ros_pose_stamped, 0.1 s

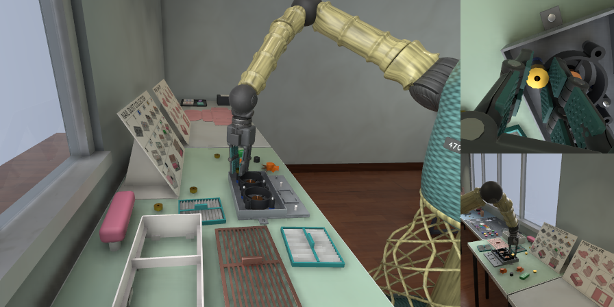R 664 -284 62, 0 0 -100, -82 58 0, 21. Base. Camera 797 507 426, -12 -92 -36, -99 11 4
pose: {position: {x: 0.6642, y: -0.2836, z: 0.0625}, orientation: {x: 0.459, y: -0.889, z: 0.001, w: 0.001}}
gripper: {position: 0.0215}
base: {forward: 0.0000, left: 0.0000, turn_left: 0.000}

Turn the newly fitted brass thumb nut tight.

pose: {position: {x: 0.6632, y: -0.2836, z: 0.0631}, orientation: {x: 0.241, y: -0.971, z: 0.002, w: 0.002}}
gripper: {position: 0.0169}
